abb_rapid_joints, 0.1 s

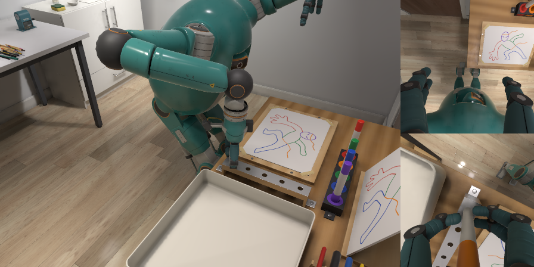R joints 112 126 -92 127 101 -77 -94, 340 -455 852, 0 0 -100, -47 88 0, 18, tips 0 -18 129, 12 17 130, -12 17 131. L joints 141 46 -54 97 -58 115 5, 371 23 1128, 0 0 -100, 0 -100 0, 126, tips 0 75 145, 12 -74 147, -12 -74 147. Torso joints 361. Base. Camera 594 -1041 1424, -42 68 -60, 86 51 -1
T_ROB_R: MoveAbsJ [112.1,125.9,-92.2,126.7,100.8,-76.8,-94.5], vmax, fine, tool0;
T_ROB_R: g_MoveTo 17.9;
T_ROB_R: Set_thumb [0.0,-18.3,129.1];
T_ROB_R: Set_index [11.5,16.5,130.5];
T_ROB_R: Set_middle [-11.5,16.9,130.6];
T_ROB_L: MoveAbsJ [140.8,45.5,-53.9,96.9,-57.9,115.1,5.5], vmax, fine, tool0;
T_ROB_L: g_MoveTo 126.1;
T_ROB_L: Set_thumb [0.0,75.1,145.4];
T_ROB_L: Set_index [11.5,-74.0,146.6];
T_ROB_L: Set_middle [-11.5,-74.0,146.6];
Set_torso [360.5];
Set_base [0.0,0.0,0.0];

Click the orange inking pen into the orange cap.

T_ROB_R: MoveAbsJ [111.7,125.7,-92.7,126.6,100.4,-76.0,-94.5], vmax, fine, tool0;
T_ROB_R: g_MoveTo 11.3;
T_ROB_R: Set_thumb [0.0,-16.0,129.1];
T_ROB_R: Set_index [11.5,11.5,130.5];
T_ROB_R: Set_middle [-11.5,11.9,130.6];
T_ROB_L: MoveAbsJ [140.7,45.4,-54.0,96.8,-57.9,115.1,5.4], vmax, fine, tool0;
